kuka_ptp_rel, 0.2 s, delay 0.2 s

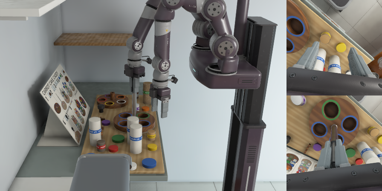R joints -27 31 34 86 0 29 -18, 424 -6 203, 0 0 -100, -71 71 0, 11. L joints -6 21 44 114 31 0 3, 314 164 163, 0 0 -100, -48 88 -1, 68. Torso joints 884. Base. Camera 436 1548 798, -3 -93 -37, -100 3 1

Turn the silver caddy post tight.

R: PTP_REL {A1 0.04, A2 0.06, A3 -0.05, A4 -0.06, A5 0.04, A6 0.08, A7 12.40}
R: GRIP(0.0)
L: PTP_REL {A1 -0.02, A2 0.07, A3 -0.08, A4 0.02, A5 0.01, A6 0.00, A7 0.01}
